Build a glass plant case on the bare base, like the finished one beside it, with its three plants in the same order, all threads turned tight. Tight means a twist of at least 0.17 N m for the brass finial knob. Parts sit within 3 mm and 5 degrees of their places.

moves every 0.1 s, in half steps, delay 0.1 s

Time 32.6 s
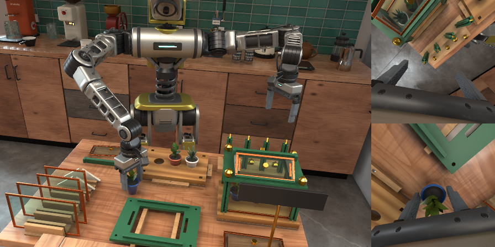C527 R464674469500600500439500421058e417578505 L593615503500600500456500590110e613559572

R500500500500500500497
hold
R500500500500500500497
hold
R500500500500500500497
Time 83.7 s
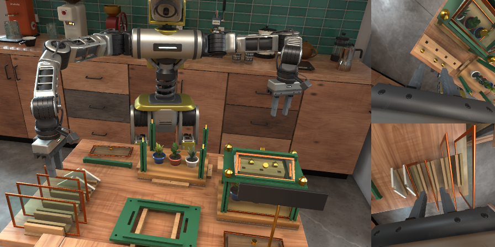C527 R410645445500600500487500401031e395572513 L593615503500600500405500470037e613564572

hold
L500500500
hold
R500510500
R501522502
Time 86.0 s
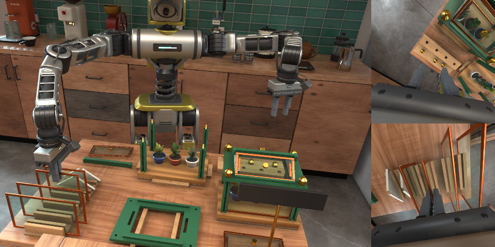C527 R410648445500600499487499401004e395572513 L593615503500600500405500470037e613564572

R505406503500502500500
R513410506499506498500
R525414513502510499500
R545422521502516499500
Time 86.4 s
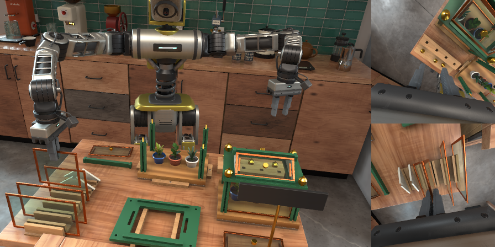C527 R413626447500600500482500402004e393562515 L593615503500600500405500470037e613563572

R563432530500524500500
R577450540500530500500
R587468545500532500500
R594480547500536500500e515470501
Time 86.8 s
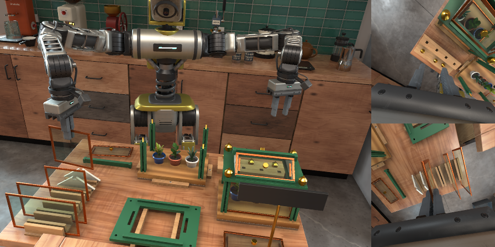C527 R426615453500600500466500406004e394555517 L593615503500600500405500470037e613563572

R596484548500538500500e524470496
R596486548502538499500e530474494
R596486548502536499500e535474492
R596486548500536500500
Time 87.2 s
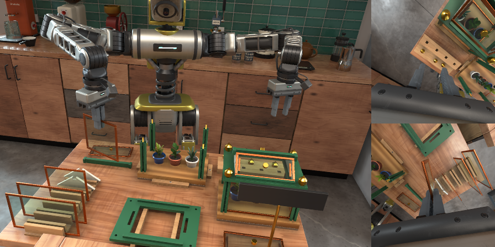C527 R447612463500600500441500419004e400549516 L593615503500600500405500470037e613563572

R596486548500538500500
R596486548499538498500
R594486549499536498500
R594486549500536500500
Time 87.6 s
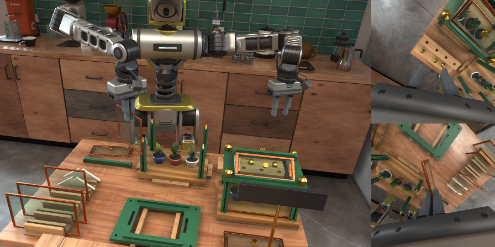C527 R468610474500600500422500438004e410544514 L593615503500600500405500470037e613563572

R596484548500538500500e571472497
R596486548500538500500e574472501
R594486549500538500500e575478502
R594486549501536497500e576482506
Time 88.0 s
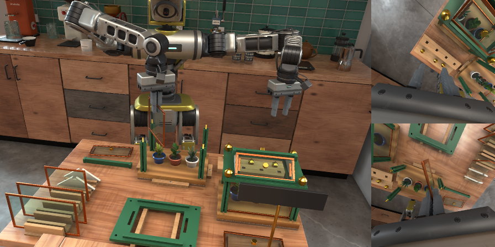C527 R489607484499600500408499462004e426538514 L593615503500600500405500470037e613563572

R596486548501536497500
R596484546500538500500
R594486549500538500500
R592488547500536500500
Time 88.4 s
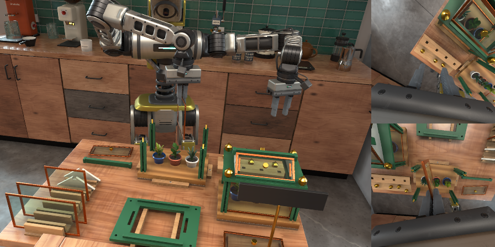C527 R510604494500600500401500489004e444535517 L593615503500600500405500470037e613563572

R589492544500534500500
R568514534500526500500
R543540521500516500500
R520548510499508498500
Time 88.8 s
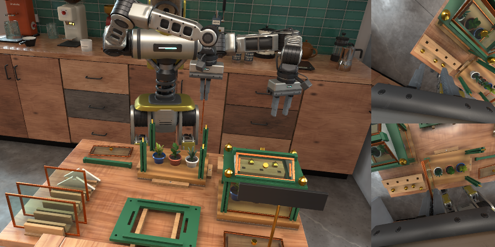C527 R527605503499600501401499511004e459538520 L594615503500600500405500470037e613563572

R505538503
R498522501500500500500
hold
hold
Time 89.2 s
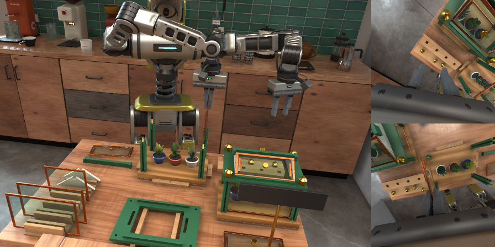C527 R528612504500600500401500513004e460540519 L593615503500600500405500470037e613563572

R500510500
R500522500
R500528500
R500528500
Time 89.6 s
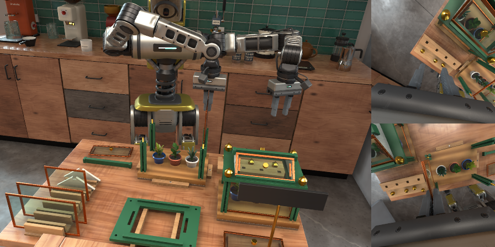C527 R528616504500600500401500513004e460541518 L593615503500600500405500470037e613563572

R498522501
R500516500
R500508500
hold
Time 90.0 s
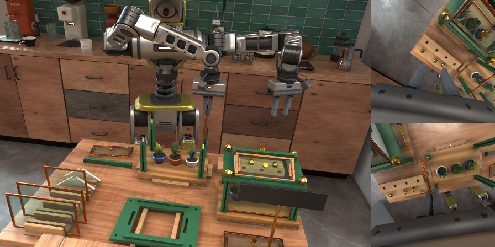C527 R528620504500600500401500513004e461543518 L593615503500600500405500470037e613563572

hold
hold
R500512500
R500530500
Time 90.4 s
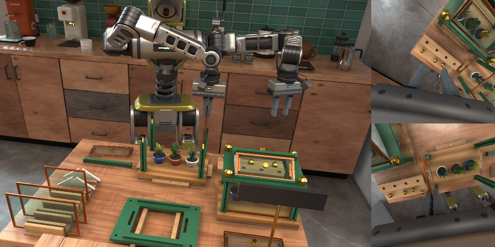C527 R528621504500600500401500513004e461543518 L593615503500600500405500470037e613563572

R501548502
R501560502e503538484
R500566500e503546482
R500564500e503548484
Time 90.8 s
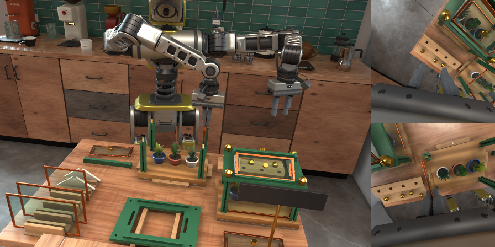C527 R528634504500600500401500513004e462551515 L593615503500600500405500470037e613563572

R500562500e501550485
R500560500e499554485
R500550500e498550488
R500538500
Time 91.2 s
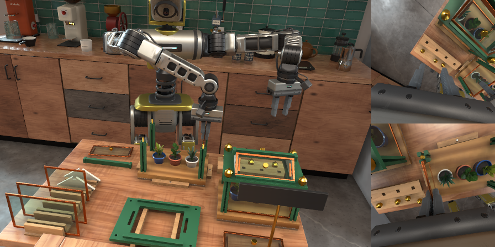C527 R528647504500600500401500513004e462562512 L593615503500600500405500470037e613563572

R500526500
R500520500
hold
R500502500
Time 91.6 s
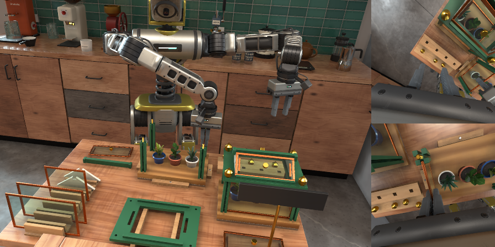C527 R528651504500600500401500513004e463565512 L593615503500600500405500470037e613563572

hold
hold
R500502500500500500526
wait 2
R500500500
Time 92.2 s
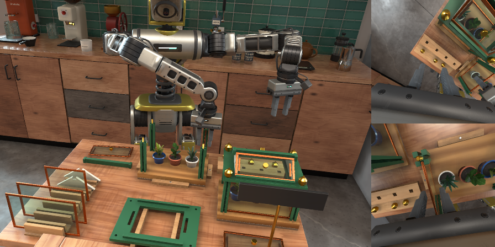C527 R528651504500600500401500513030e463566512 L593615503500600500405500470037e613563572

R500490500
R500472500
R498448501
R497428499500498500500
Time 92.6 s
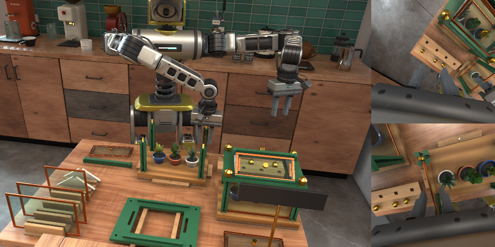C527 R528645504500600500401500513030e462562512 L593615503500600500405500470037e613563572

R488416496500494500500
R473416490500490500500
R453428480500482500500
R431450470500474500500
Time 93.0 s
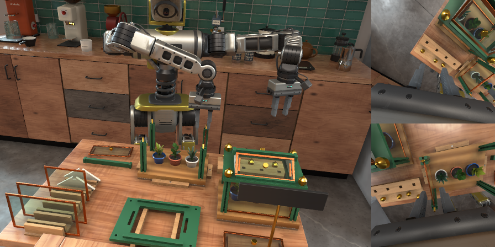C527 R522628502500600500400500505030e454552511 L593615503500600500405500470037e613563572

R416476463502468499500
R407498461502464499500
R404512460500462500500
R404518460499462503500
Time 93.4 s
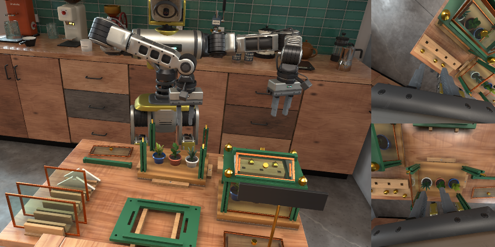C527 R503626494501600500402501479030e434551508 L593615503500600500405500470037e613563572

R404518460501464502500
R404518460500464500500
R404518458500462500500
R404518460500462500500e428510511
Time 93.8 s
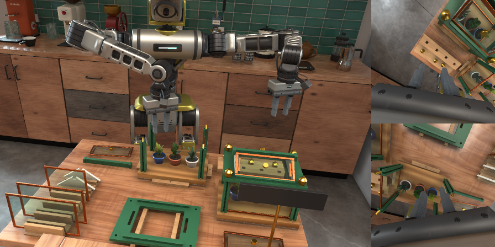C527 R479630484501600501414501450030e416555508 L593615503500600500405500470037e613563572

R404518460500462500500
R406516460498462501500
R404518460499464503500
R404518460501464502500
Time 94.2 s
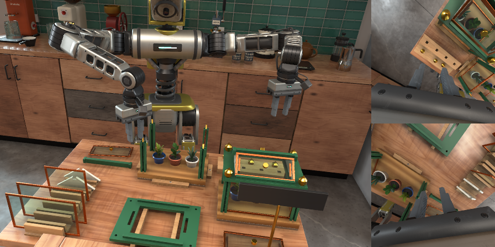C527 R461634476500600500428500430030e402558512 L593615503500600500405500470037e613563572

R404516458500462500500
R406516460500462500500
R406516460498462501500
R404518460498462501500
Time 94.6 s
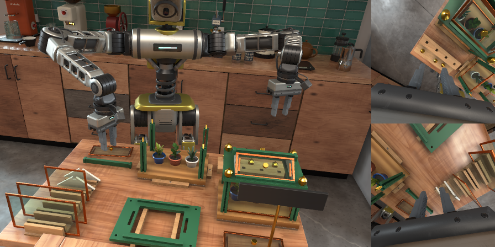C527 R440637468500600500450500413030e391563517 L593615503500600500405500470037e613563572

R404518460500462500500e473514515
R406516460500462500500
R411516462499464503500
R422516467499470503500
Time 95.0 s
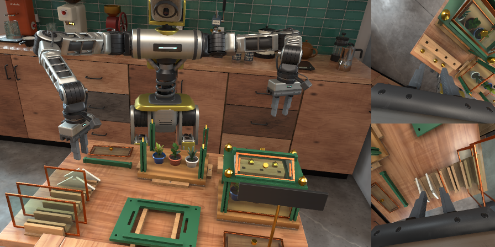C527 R418641459500600500478500402030e386566520 L593615503500600500405500470037e613563572

R443518475500478500500
R468522487500486500500
R488518496
R497508499
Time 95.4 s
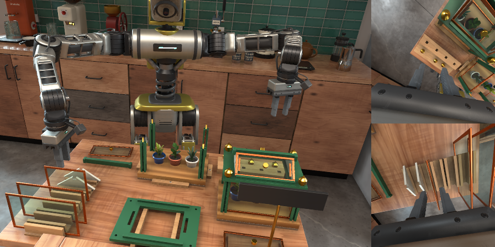C527 R412645456500600500487500401030e385569520 L593615503500600500405500470037e613563572

hold
R502500499
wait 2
R500514500
R499528498
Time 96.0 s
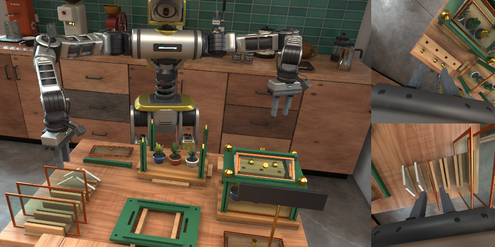C527 R412646456500600500487500401030e385570520 L593615503500600500405500470037e613563572

R498540501
R500544500
R500538500
R500524500
